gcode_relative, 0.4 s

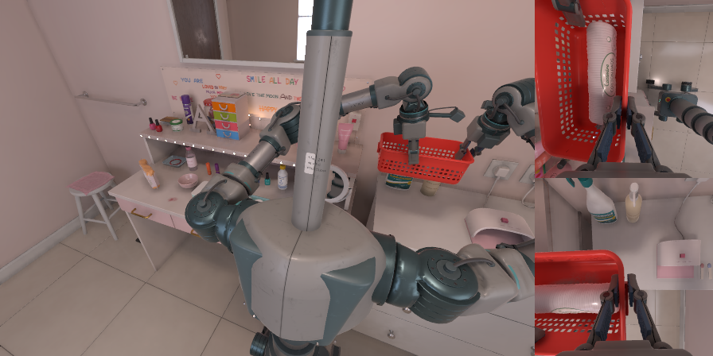R 522 -360 1122, 36 6 -93, 1 -100 -6, 11. L 437 -216 1136, 14 -28 -95, -99 -1 -14, 6. Base. Camera -284 -72 1507, 75 33 -58, 39 -92 -3

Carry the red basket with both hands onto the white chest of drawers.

T1 G91 G1 X0.0 Y0.0 Z0.0 A0.0 B0.0 C0.0 S0.0
T2 G91 G1 X0.0 Y0.0 Z0.0 A0.0 B0.0 C0.0 S0.0
M100 (base) 0.4 -64.9 0.0
